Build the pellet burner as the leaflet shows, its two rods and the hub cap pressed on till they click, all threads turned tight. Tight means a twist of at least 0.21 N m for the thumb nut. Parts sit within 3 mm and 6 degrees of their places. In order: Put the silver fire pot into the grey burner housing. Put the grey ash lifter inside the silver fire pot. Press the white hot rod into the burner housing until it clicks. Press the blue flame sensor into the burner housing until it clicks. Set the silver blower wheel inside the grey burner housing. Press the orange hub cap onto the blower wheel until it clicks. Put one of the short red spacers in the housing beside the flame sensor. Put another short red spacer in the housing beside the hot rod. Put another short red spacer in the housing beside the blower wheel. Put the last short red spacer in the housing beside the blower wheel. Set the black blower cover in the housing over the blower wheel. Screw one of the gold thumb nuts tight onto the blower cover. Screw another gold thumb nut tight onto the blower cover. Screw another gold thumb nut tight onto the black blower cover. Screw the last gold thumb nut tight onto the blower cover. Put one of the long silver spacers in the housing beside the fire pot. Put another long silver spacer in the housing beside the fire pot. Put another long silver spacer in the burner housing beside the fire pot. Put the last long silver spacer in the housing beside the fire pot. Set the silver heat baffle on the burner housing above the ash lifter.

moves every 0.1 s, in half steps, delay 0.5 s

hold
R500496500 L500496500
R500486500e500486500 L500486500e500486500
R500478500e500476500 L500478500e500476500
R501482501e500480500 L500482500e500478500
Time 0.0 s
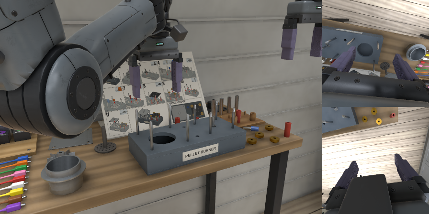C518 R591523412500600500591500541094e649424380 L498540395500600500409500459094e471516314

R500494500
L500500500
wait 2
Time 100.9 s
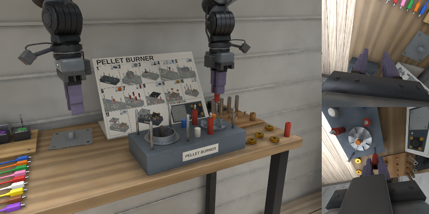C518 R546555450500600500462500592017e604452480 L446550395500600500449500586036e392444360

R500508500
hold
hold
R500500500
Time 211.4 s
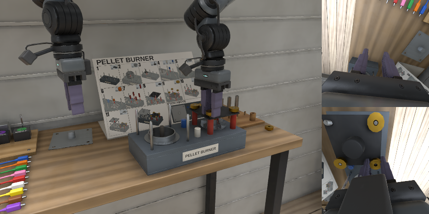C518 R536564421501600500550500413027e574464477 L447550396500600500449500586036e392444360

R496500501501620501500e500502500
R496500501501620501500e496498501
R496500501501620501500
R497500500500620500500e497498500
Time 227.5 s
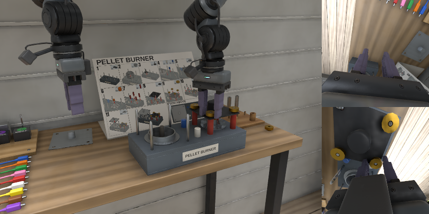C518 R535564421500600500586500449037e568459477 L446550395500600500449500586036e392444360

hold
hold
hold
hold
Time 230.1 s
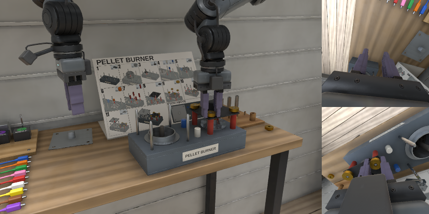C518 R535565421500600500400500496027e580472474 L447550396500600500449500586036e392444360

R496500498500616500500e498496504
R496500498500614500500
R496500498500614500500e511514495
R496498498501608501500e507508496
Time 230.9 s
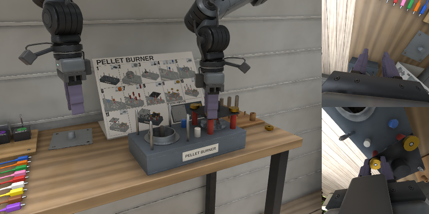C518 R535565421501600500509500600027e581472474 L446550396500600500449500586036e392444360

hold
R499498499500546500500e501506499
R499498499500580500500
R500500497500558500500
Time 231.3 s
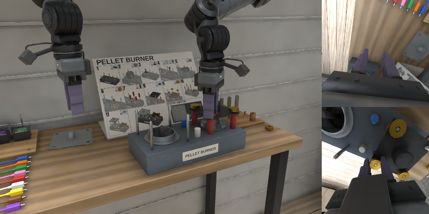C518 R535565421500600500546500589028e582473473 L446550396500600500449500586036e392444360

R499500496499524501500
hold
hold
R499500499500498500500
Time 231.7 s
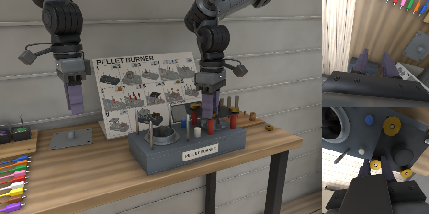C518 R535565421500600500564500577030e582474473 L446550396500600500449500586036e392444360

hold
hold
R499500499500500500500
R499500499500500500515
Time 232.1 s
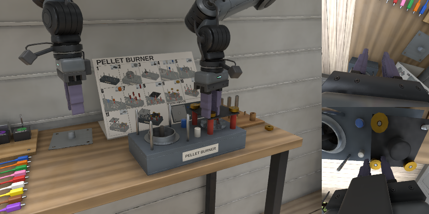C518 R535565421500600500576500565029e584475472 L446550396500600500449500586036e392444360

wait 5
R501500501500496500500
R500498500499484499500
R499494499499470499500
R499492499500456500500e484478512
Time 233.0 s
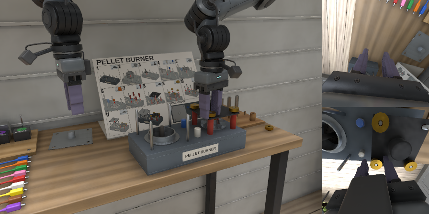C518 R535565421500600500576500565044e584476472 L446550395500600500449500586036e392444360

R500492500500450500500e473462518
R500494500500460500500e477470513
R500486500500474500500
R501466499500488500500
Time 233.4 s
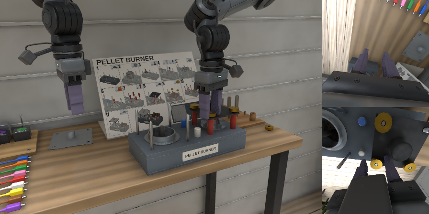C518 R535564421500600500570500571044e583475473 L446550395500600500449500586036e392444360

R510452507500486500500e512480510
R533454521500462500500
R557466534500438500500
R567482542500424500500
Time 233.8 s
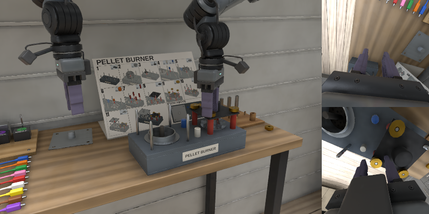C518 R535563421500600500544500590044e579469475 L446550396500600500449500586036e392444360

R569496544500418500500
R571506543500416500500
R572514545500418500500e604466487
R571524543500420500500
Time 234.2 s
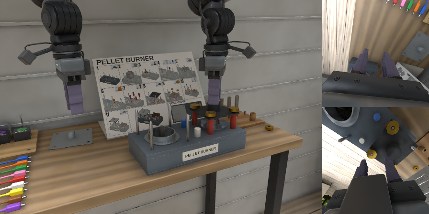C518 R540553424500600500523500597044e582464478 L446550395500600500449500586036e392444360

R567532542500420500500
R565536540501420499500
R565536540501422499500
R567536542500422500500
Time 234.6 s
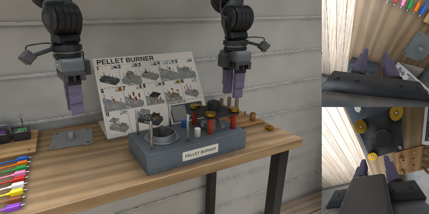C518 R553552432500600500469500595044e605457479 L446550395500600500449500586036e392444360

R568538543500420500500e560478468
R568538543500420500500e556488463
R565538543500420500500e561506451
R565544537500422500500e555514451
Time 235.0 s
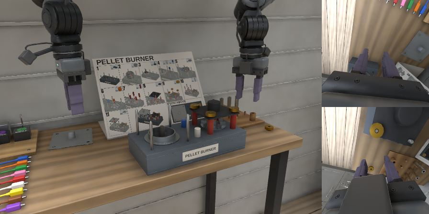C518 R570560443501600500416500555044e625452473 L446550395500600500449500586036e392444360

R563550537501428501500e536512463
R540550525501452501500e507514487
R515548510500480500500e489524502
R499532501e487518507
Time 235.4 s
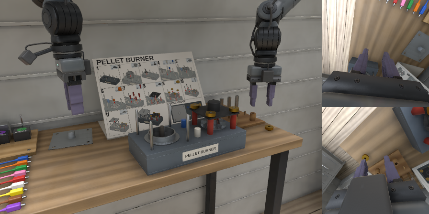C518 R585568452501600500400501499044e639448466 L446550396500600500449500586036e392444360

hold
hold
hold
R497516500
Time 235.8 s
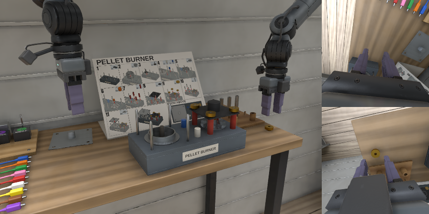C518 R596579459500600500410500457044e647451458 L447550396500600500449500586036e392444360

R499532501
R499538501
R500538500
R500532500
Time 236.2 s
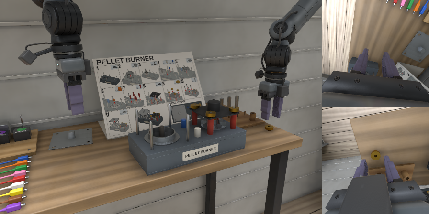C518 R596582459500600500410500456044e645454459 L446550396500600500449500586036e392444360

R500524500
R500512500
hold
hold
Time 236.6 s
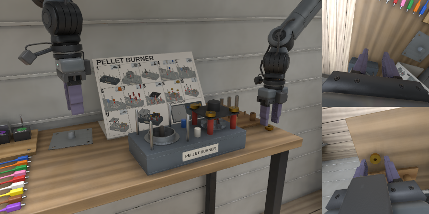C518 R596588459500600500410500456044e642457460 L446550395500600500449500586036e392444360

R500500500500500500476
hold
hold
hold
